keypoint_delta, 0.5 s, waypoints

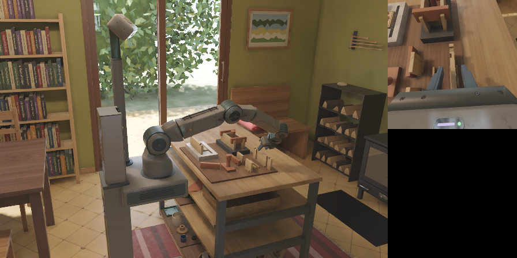R 420 748 1858, -26 72 64, 93 1 36, 38. Base. Camera 863, 0 32 95, 100 -1 0

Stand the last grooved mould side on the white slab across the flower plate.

R499539498502501501503500500
